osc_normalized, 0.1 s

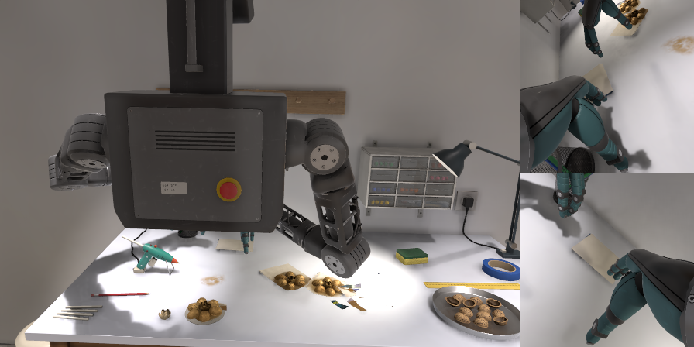R 449 -52 816, -8 -2 -100, 99 13 -8, 96, tips 15 -10 124, 21 104 125, 4 104 125, -13 105 122. L 533 171 829, -1 14 -99, -9 99 14, 96, tips 15 11 123, 21 -104 125, 4 -105 125, -12 -105 122. Base. Camera -762 -145 1395, 97 4 -25, 4 -100 2

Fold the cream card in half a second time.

[0.028, -0.024, -0.009, 0.008, 0.013, 0.102, -1.00, 0.000, 0.000, 0.000, 0.000, 0.000, 0.000, 0.000, 0.000, 0.000, 0.000, 0.000, 0.000, 0.007, -0.012, -0.008, 0.000, 0.000, 0.000, -1.00, 0.000, 0.000, 0.000, 0.000, 0.000, 0.000, 0.000, 0.000, 0.000, 0.000, 0.000, 0.000, 0.000, 0.000, 0.000]
